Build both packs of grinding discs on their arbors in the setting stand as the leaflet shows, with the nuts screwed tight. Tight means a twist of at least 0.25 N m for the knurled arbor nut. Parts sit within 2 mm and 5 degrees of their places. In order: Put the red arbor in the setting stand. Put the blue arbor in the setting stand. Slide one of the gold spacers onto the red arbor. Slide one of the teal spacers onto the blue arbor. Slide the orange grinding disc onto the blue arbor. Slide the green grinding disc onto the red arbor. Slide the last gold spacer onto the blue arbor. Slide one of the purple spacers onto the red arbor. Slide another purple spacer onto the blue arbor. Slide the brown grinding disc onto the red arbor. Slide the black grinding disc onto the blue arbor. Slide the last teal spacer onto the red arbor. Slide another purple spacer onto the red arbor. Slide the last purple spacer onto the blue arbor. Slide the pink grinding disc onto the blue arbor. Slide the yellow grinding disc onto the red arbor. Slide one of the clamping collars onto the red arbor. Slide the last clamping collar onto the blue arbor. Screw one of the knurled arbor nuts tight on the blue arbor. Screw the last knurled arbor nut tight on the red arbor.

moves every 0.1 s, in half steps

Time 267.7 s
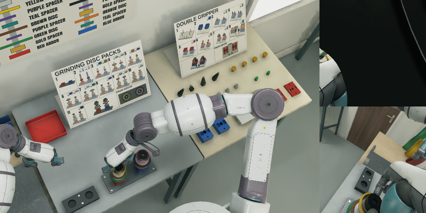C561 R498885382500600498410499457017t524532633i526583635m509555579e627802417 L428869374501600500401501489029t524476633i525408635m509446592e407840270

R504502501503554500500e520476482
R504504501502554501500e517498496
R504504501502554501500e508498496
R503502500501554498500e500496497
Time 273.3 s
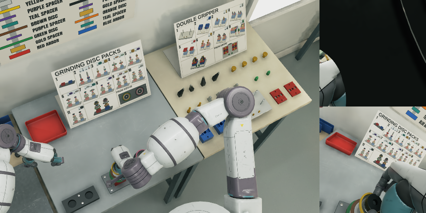C561 R499885381499600498470501595017t523531634i526582635m509555584e602813423 L428869374501600500401501489029t524476633i525408635m509446592e407840270

R501500498501546498500t502513495m500500496
R501500498501546498500t502515494i503484493m500500496
R501498498501546498500t502517493i503482492e452478479
R500498500501546498500t502515494i503483493m500501497e455474476
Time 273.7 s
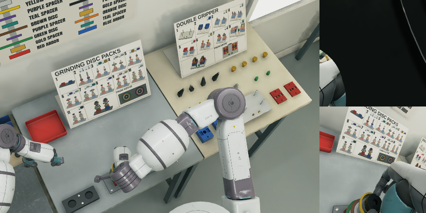C561 R499885381499600499499501600017t524531634i526582635m509555580e592809419 L428869374501600500401501489029t524476633i525408635m509446592e407840270

R498498499501546498500t501511496i502487495e459466471
R500498497500546497500t502507497i502490496m500501498
R500498497498544499500t502509496i502488495e464482478
R500500500498544499500t502511495i503486494
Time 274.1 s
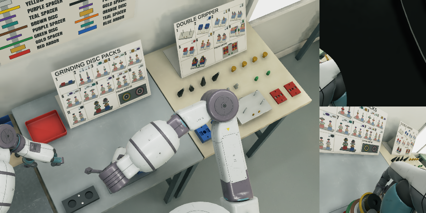C561 R499885381499600499535502594018t524531634i526582636m509556578e584804415 L428869374501600500401501489029t524476633i525408635m509446592e407840270

R500498500501546498500t501509496i502488495
R498498499501542498500t501511495i502486494m500500501
R498498499500526500500t501513495i502485493
R500498500498510499500t502515494i503483492
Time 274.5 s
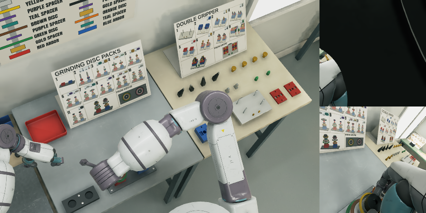C561 R499886380498600499557502582018t524531634i526582636m509556578e579803412 L428869374501600500401501489029t524476633i525408635m509446592e407840270

Rt502516493i503481491
Rt502515494i503483492
R500498500500500500500t501510497i502489496
Rt501503499i501496499
R500498500500498500500t500499500i501500500
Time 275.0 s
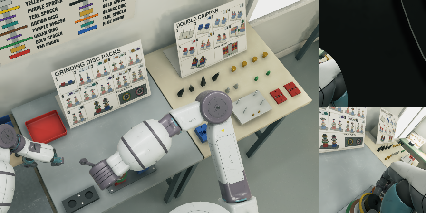C561 R499885380499600499557501582018t524531634i526583636m509556578e579804412 L428869374501600500401501489029t524476633i525408635m509446592e407840270

Ri500500499
R500500503500492500500t500499499i500500499
R500500503500456500500t500499499i499500499
R502500504499416502500t500497500i499502500e562510525
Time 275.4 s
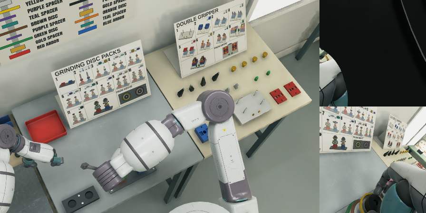C561 R499885381500600499546501589021t524529634i525585636m509556578e580804413 L428869374501600500401501489029t524476633i525408635m509446592e407840270

R503500505499394502500t500493500i499508499m500499504
R503500505500386503500t500493500m500498508e608530542
R500502503499386504500t500498499i499504499m500498509
R499500502499386504500t500502499m500500509e628560546
